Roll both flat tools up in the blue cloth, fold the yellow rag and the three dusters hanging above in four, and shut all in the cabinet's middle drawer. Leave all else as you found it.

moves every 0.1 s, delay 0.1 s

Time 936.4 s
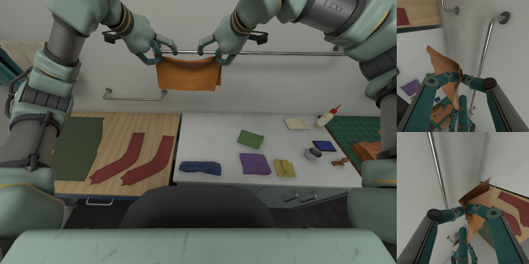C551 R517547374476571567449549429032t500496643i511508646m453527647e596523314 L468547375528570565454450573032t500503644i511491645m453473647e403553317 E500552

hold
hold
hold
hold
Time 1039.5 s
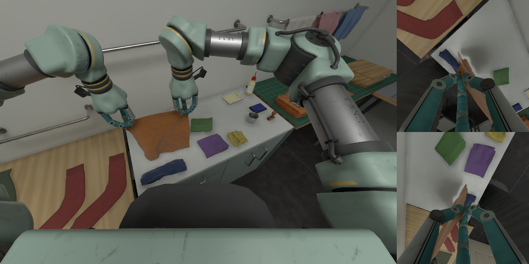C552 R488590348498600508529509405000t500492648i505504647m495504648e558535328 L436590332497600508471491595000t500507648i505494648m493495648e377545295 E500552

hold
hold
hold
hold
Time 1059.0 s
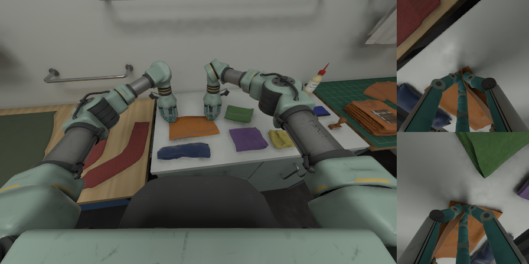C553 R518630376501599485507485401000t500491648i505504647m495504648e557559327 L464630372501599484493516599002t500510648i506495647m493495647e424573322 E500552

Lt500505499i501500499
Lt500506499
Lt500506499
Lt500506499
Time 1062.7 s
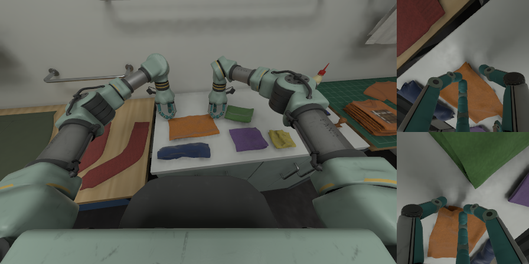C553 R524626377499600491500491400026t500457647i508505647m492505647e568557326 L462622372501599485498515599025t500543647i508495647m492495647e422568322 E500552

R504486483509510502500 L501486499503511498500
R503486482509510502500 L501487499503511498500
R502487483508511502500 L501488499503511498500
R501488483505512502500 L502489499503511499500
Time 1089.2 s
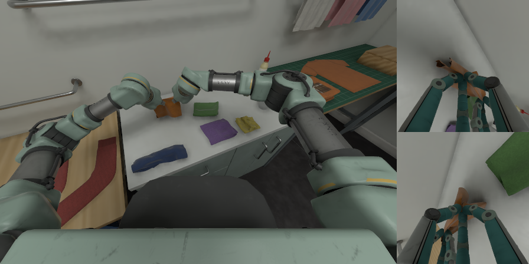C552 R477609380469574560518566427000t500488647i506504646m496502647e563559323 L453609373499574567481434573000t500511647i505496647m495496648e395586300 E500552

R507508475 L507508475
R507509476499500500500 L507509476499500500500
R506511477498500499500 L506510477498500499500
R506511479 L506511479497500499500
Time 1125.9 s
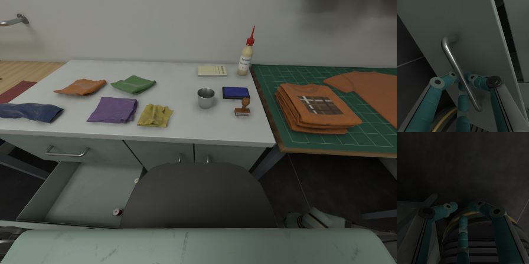C551 R606695261500600500451500413024t500480647i518510646m483510647e642582233 L371670247492550586496413550000t500510644i506498645m496498645e362582232 E500552

L500498493
L500498490
L500498488
L499498486
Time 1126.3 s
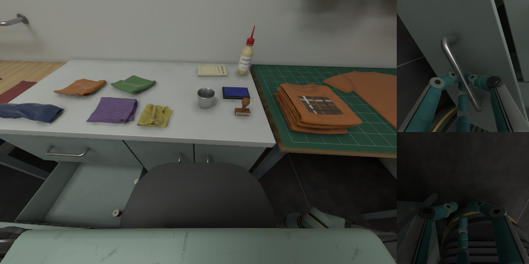C551 R606695261500600500451500413024t500480647i518510646m483510647e642582233 L371670245492550586496413550000t500510644i506498645m496498645e362582231 E500552

L499498486
L499498486
L499498486
L499498486
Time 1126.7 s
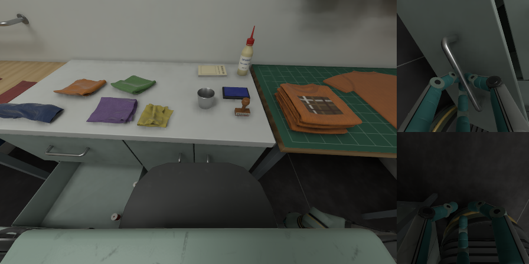C551 R606695261500600500451500413024t500480647i518510646m483510647e642582233 L371670241492550586496413550000t500510644i506498645m496498645e363583229 E500552

L499498486
L500498488
L500498490
L500498493
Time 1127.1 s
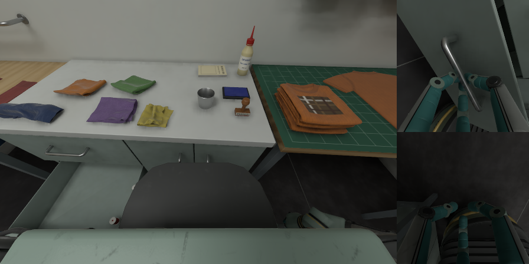C551 R606695261500600500451500413024t500480647i518510646m483510647e642582233 L371670237492550586496413550000t500510644i506498645m496498645e363584227 E500552

hold
hold
hold
L500498495
L500498491
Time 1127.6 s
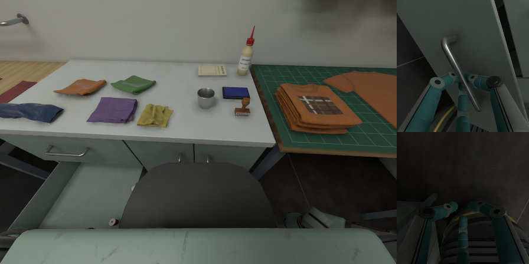C551 R606695261500600500451500413024t500480647i518510646m483510647e642582233 L371670237492550586496413550000t500510644i506498645m496498645e363585227 E500552

L499498487
L499498486
L499498485
L499498485
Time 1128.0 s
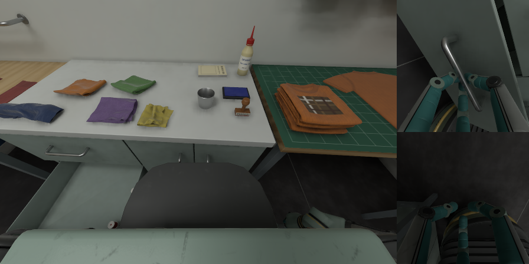C551 R606695261500600500451500413024t500480647i518510646m483510647e642582233 L371670233492550586496413550000t500510644i506498645m496498645e364586225 E500552

L499498486
L499498488
hold
L500498494
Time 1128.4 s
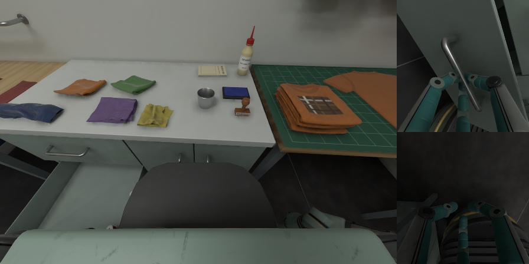C551 R606695261500600500451500413024t500480647i518510646m483510647e642582233 L370670230492550586496413550000t500510644i506498645m496498645e365587223 E500552

hold
hold
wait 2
L500499497
L500499495
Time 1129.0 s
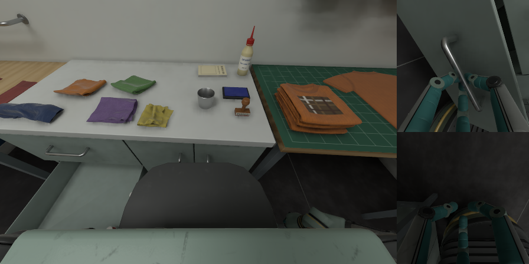C551 R606695261500600500451500413024t500480647i518510646m483510647e642582233 L370670229492550586496413550000t500510644i506498645m496498645e365587223 E500552

L500498492
L499498490
L499498489
L499498489
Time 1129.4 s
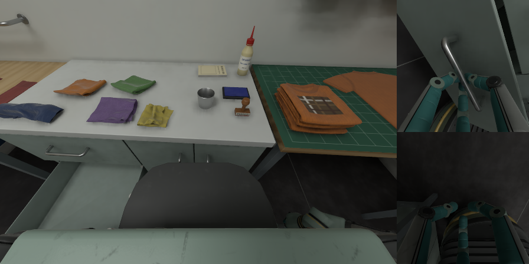C551 R606695261500600500451500413024t500480647i518510646m483510647e642582233 L370670228493550586496413550000t500510645i506498645m496499645e365587221 E500552

L499498486
L499498484
L499498483
L499498482
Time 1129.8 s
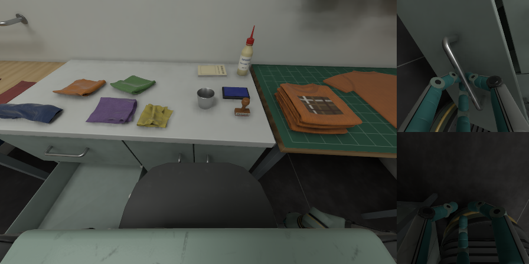C551 R606695261500600500451500413024t500480647i518510646m483510647e642582233 L370670227493549587496413549000t500512646i506499645m496500646e366588220 E500552

hold
L499497483499499500500
hold
hold
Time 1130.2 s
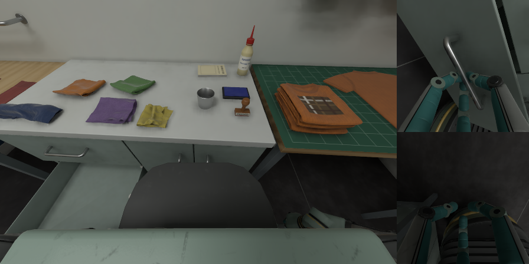C551 R606695260500600500451500413024t500480647i518510646m483510647e641582233 L370671226492549587496413549000t500514646i506500645m496500646e366588219 E500552

hold
L499497487t500478487i476511480m526512478
L500497490t500491494i491503492m510503491
L500497494t500505499i509492500m490491499
L500497497t500510500i516488502m483487501e499500504
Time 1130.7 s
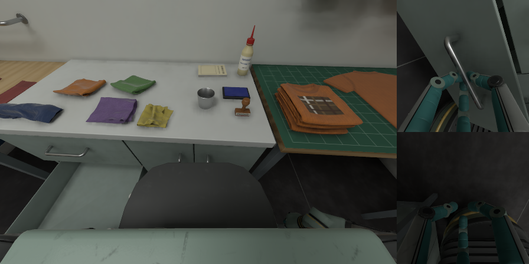C551 R606695260500600500451500413024t500480647i518510646m483510647e641582233 L370671225492550586496413549006t500518647i507497644m494498644e366588219 E500552

L500498502t500508499
L500499508t500505499
Lt500502500m496498501
L500499504t500499500i501499500
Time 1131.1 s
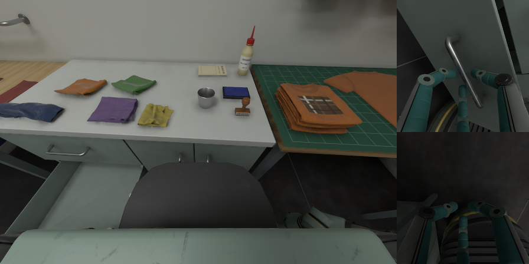C551 R606695261500600500451500413024t500480647i518510646m483510647e641582234 L370670228492550586496413550034t500527646i521488647m479488646e365588222 E500552

hold
hold
hold
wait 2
L501498497
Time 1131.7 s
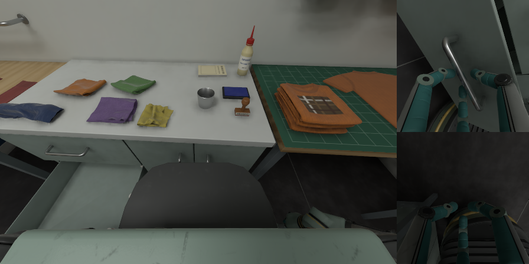C551 R606695261500600500451500413024t500480647i518510646m483510647e641582234 L370670228492550586495413550034t500525646i521488647m479488647e365588222 E500552

L501497493
L501494487
L501491482
L502486481498500500500
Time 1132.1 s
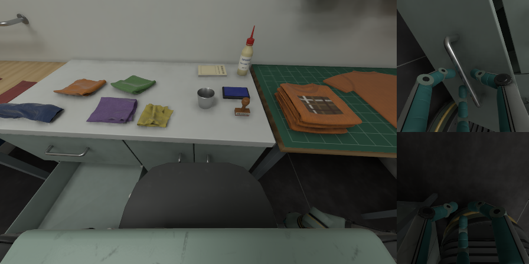C551 R606695261500600500451500413024t500480647i518510646m483510647e642582234 L370669224492550586495413550034t500525646i521488647m479488647e366588220 E500552

L502481483496501500500
L500472489491500499500
L499463494486500499500
L498454498481500498500
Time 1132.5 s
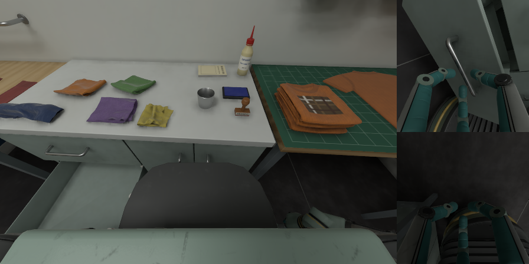C551 R606695261500600500451500413024t500480647i518510646m483510647e642582234 L371662220492557582495418556034t500525646i521487647m479488647e362580222 E500552

L498449500478500498500
L498449502477500498500
L499453506477500498500
L500459518477500497500
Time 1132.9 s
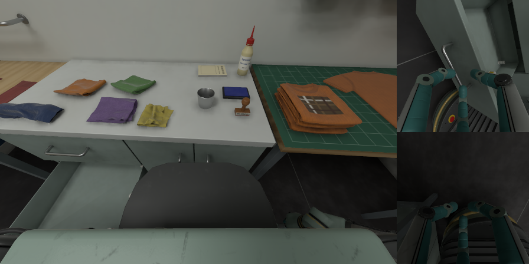C551 R606695261500600500451500413024t500480647i518510646m483510647e642582234 L370648220493573568493432573034t500525646i521487647m479488647e357562229 E500552

L501464532477501497500e508401528
L502468547477501497500
L503472556477501497500
L504475559478501497500
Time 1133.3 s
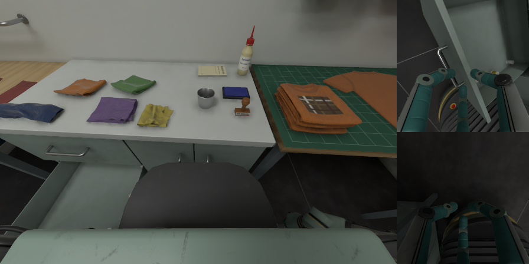C551 R606695261500600500451500413024t500480647i518510646m483510647e642582234 L369636233494589544492455589034t500525646i521487647m479488647e360523240 E500552

L505478557481501497500
L506481556485502497500
L507484557488502498500
L507486559490502498500
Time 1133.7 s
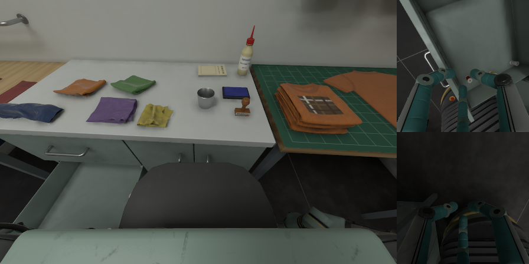C551 R606695261500600500451500413024t500480647i518510646m483510647e641582233 L370630251498596527493473596034t500525646i521487647m479488647e369506254 E500552

L508488559491502499500
L508488558491502499500
L508488556491502499500
L508486551491502499500
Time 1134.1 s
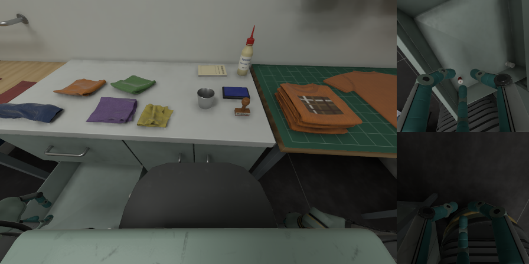C551 R606695261500600500451500413024t500480647i518510646m483510647e641582233 L372627269499599516495484599034t500525646i521487647m479488647e378499266 E500552

L508483545492502499500
L509479536494501499500
L510474529496501500500
L514466522498500500500e510477477
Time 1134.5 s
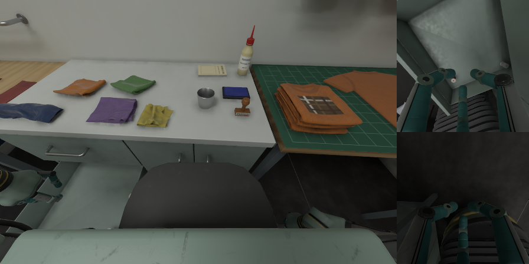C551 R606695261500600500451500413024t500480647i518510646m483510647e641582233 L375621282500600508496492600034t500525646i521487647m479488647e382493266 E500552

L518458517e513473471
L522452514e515470463
L524448512e515472458
L526447512e510479452
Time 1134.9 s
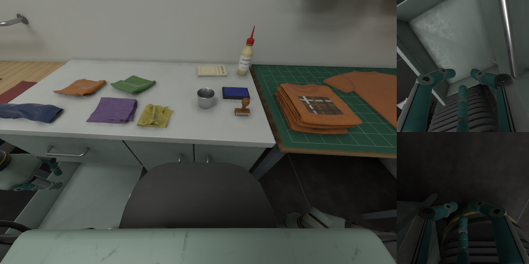C553 R605699258500600500451500413024t500480647i518510646m483510647e641586231 L380613285500600507496493600034t500525646i521487647m479488647e385490257 E500552

L527447513e504487450
L527450515499500499500e500494458
L527452517499501499500e497499469
L527454520498502499500e493504479
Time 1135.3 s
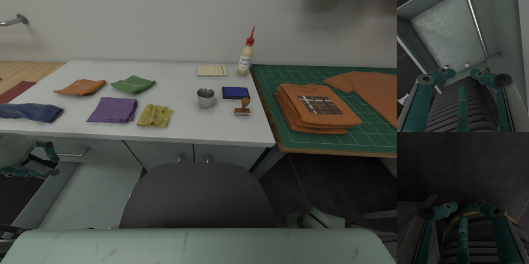C551 R606695261500600500451500413024t500480647i518510646m483510647e641582233 L390591293500600507496493600034t500525646i521487647m479488647e388480241 E500552

L528454522497502500500e490508488
L528455524497502500500e488511499
L529456526497502500500e488512509
L529460528497502500500e490511519
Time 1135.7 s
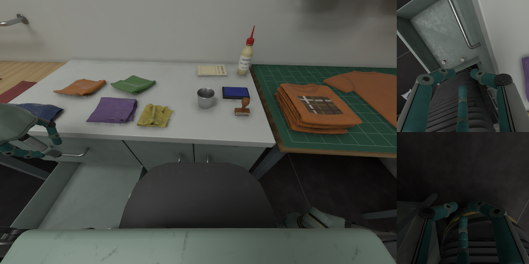C551 R606695261500600500451500413024t500480647i518510646m483510647e641582233 L398578300500600504499496600034t500525646i521487647m479488647e386482239 E500552

L529466530497502500500e493510529
L528475532497502500500e496510538
L528483535497502500500e499510544
L527490539497502499500e502511550
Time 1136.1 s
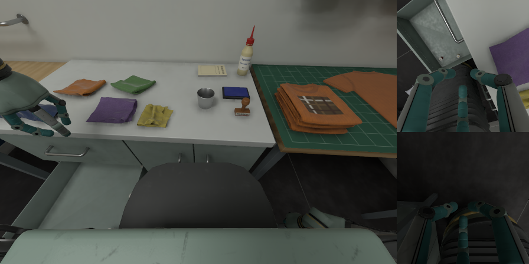C551 R606695261500600500451500413024t500480647i518510646m483510647e641582233 L408567312499600500501500600034t500525646i521487647m479488647e383486250 E500552

L527494542497502499500e506511554
L526496545497502499500e512510555
L525497547497502500500e515511555
L522498546497502500500e515515553
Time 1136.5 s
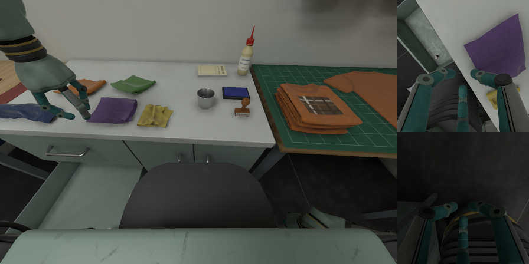C553 R605699259500600500451500413024t500480647i518510646m483510647e641586231 L416570324499600496503504600034t500525646i521487647m479488647e386493265 E500552

L518498545e514518550
L513499541498501499500e512519544
L508500537498501499500e512519539
L504504532498501499500e511519534
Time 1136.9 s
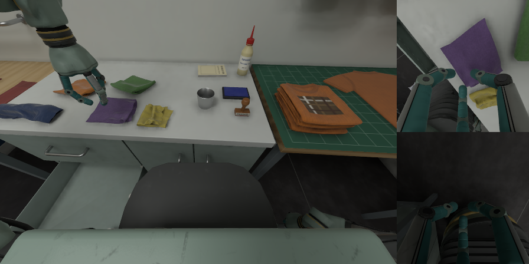C551 R606695260500600500451500413024t500480647i518510646m483510647e641582233 L421565338499600494504506600034t500525646i521487647m479488647e390493279 E500552

L502507528498501500500e512516530
L501509524498500500500
L500509519
L499508514499500500500
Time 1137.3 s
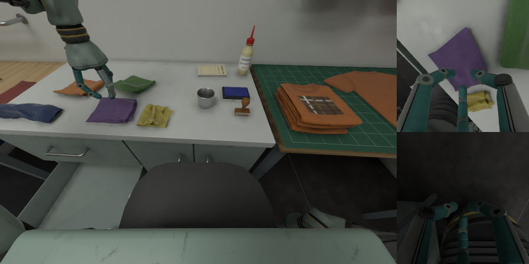C551 R606695260500600500451500413024t500480647i518510646m483510647e641582233 L421568348499600490505510599034t500525646i521487647m479488647e394499290 E500552

L499505509
L499503505
hold
hold
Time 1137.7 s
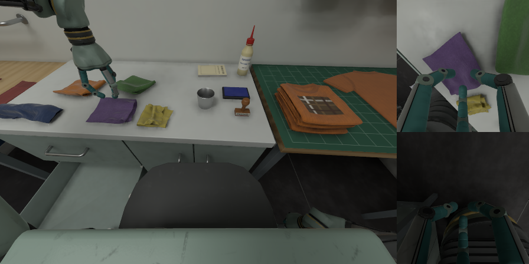C551 R606695260500600500451500413024t500480647i518510646m483510647e641582233 L421570351499599490505510599034t500525646i521487647m479488647e396500293 E500552

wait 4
L499499498
hold
hold
hold
Lt500514500i492505500m508505500
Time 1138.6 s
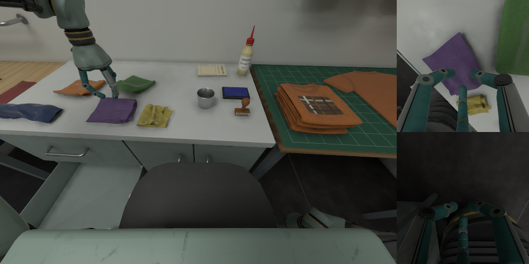C551 R606695260500600500451500413024t500480647i518510646m483510647e641582233 L421570351499599490505510599034t500525646i521487647m479488647e396500293 E500552

Lt500517501i493504501m507504501
Lt500518500i493504501m507504501
Lt500512500i492505499m508505499
hold
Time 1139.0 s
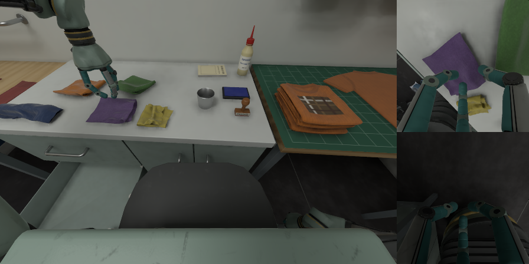C551 R606695260500600500451500413024t500480647i518510646m483510647e641582233 L421570351499599490505510599034t500545647i513492648m487492648e396500293 E500552

hold
hold
L499499499t500501500
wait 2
L499504500
L499509500
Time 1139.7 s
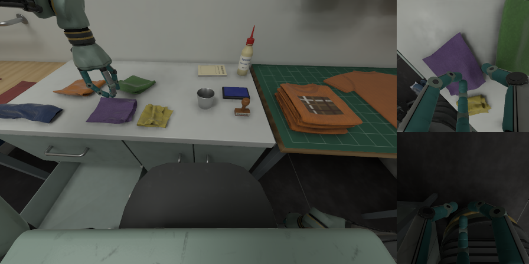C551 R606695260500600500451500413024t500480647i518510646m483510647e641582233 L421570351499599490505510599030t500549647i509495646m491495646e396500293 E500552

L499514500
L498517500
L498518501
L498518501
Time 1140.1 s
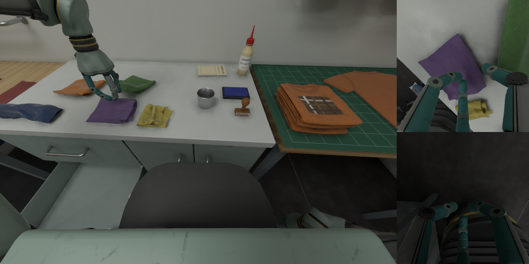C551 R606695260500600500451500413024t500480647i518510646m483510647e641582233 L421575351499599490505510599030t500549647i509495646m491495646e395502294 E500552

L499517501
L499514500
L499509500
hold
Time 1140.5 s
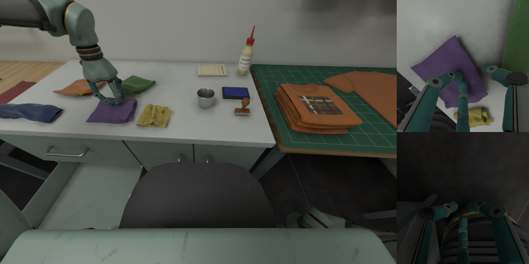C551 R606695260500600500451500413024t500480647i518510646m483510647e641582233 L421580352499599490505510599030t500548647i509495646m491495646e394505295 E500552

L499501499
hold
Lt500501500
Lt500502500
Lt500495501
Lt500496501
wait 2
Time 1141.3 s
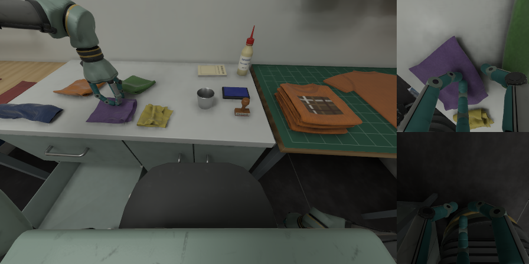C551 R606695260500600500451500413024t500480647i518510646m483510647e641582233 L421580352499600491505509599028t500546647i509495646m491495646e394505295 E500552

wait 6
L499501498500500500500
L499501498502500500500
L499501498503500500500
L499500498504500500500t500498500
Lt500498500
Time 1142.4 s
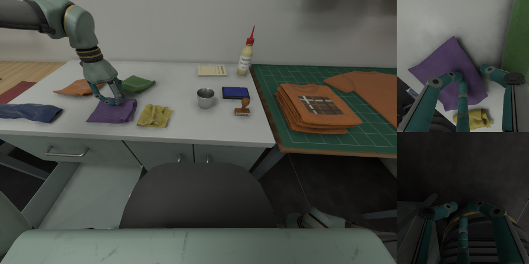C551 R606695260500600500451500413024t500480647i518510646m483510647e641582233 L421581352499600493505507600027t500545647i509495646m491495646e393505294 E500552

Lt500497500
hold
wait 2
Lt500497501
Lt500496501
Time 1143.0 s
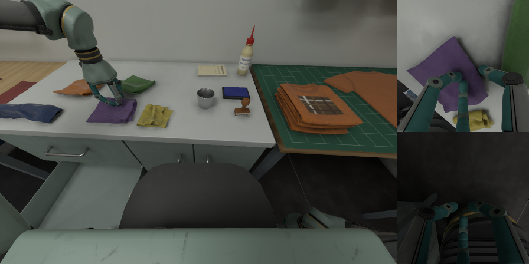C551 R606695260500600500451500413024t500480647i518510646m483510647e641582233 L421581352499600495505505600025t500542647i509495646m491495646e392504293 E500552

hold
Lt500496501
Lt500496501
Lt500496501
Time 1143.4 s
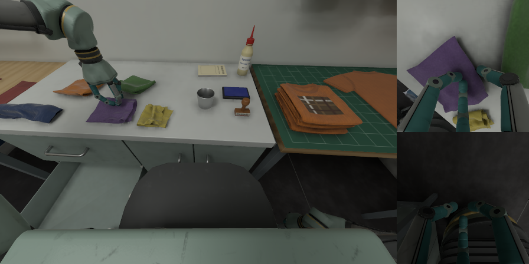C551 R606695260500600500451500413024t500480647i518510646m483510647e641582233 L421581352499600496505505600022t500538649i509495646m491495646e392504293 E500552

Lt500496501
hold
Lt500496500
Lt500496500
hold
